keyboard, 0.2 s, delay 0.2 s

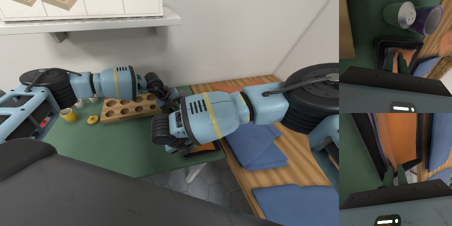R 90 455 193, 52 85 11, 83 -53 19, 12. L 41 455 416, 52 85 11, 83 -53 18, 12. Base. Head 15 50. Camera 495, 0 77 64, 100 0 0

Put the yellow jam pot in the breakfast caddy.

R> a5 r1 s1 l1 L> a5 r2 s1
